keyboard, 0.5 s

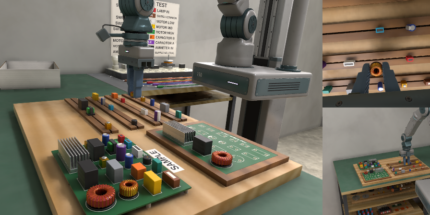R -64 142 660, 0 100 0, -57 0 82, 21. Camera 216, 2 26 96, 100 -6 0

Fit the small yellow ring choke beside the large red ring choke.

> d63 r13 s88 x21
